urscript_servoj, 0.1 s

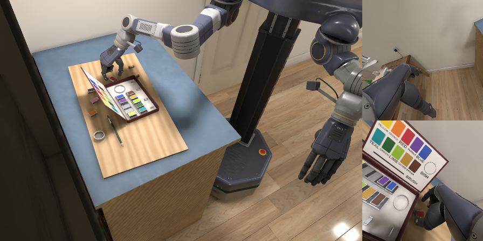R joints 4 92 105 98 -52 -69 -87, 414 -527 51, 0 0 -100, 90 -44 0, 28, tips 15 17 124, 15 77 125, 7 44 74, -10 40 66, -21 39 59. L joints 51 81 -50 95 60 -99 28, 537 281 247, 0 0 -100, -100 0 0, 96, tips 15 12 123, 21 -106 124, 4 -106 125, -13 -107 122, -28 -104 102. Torso joints 521. Base. Camera 1093 145 877, -58 -28 -76, -51 86 8
servoj([0.0670, 1.6128, 1.8358, 1.7076, -0.9048, -1.1996, -1.5263]) # right
rq_move(180) # right
set_thumb([0.015, 0.017, 0.124]) # right
set_index([0.015, 0.077, 0.125]) # right
set_middle([0.007, 0.044, 0.074]) # right
set_ring([-0.010, 0.040, 0.066]) # right
set_little([-0.021, 0.039, 0.059]) # right
servoj([0.8945, 1.4060, -0.8707, 1.6558, 1.0510, -1.7214, 0.4850]) # left
rq_move(0) # left
set_thumb([0.015, 0.012, 0.123]) # left
set_index([0.021, -0.106, 0.124]) # left
set_middle([0.004, -0.106, 0.125]) # left
set_ring([-0.013, -0.107, 0.122]) # left
set_little([-0.028, -0.104, 0.102]) # left
set_torso([0.521])
set_base([0.000, 0.000, 0.0000])

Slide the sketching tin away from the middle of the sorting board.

servoj([0.0704, 1.5884, 1.8524, 1.7007, -0.8763, -1.1911, -1.5380]) # right
rq_move(179) # right
set_middle([0.007, 0.043, 0.073]) # right
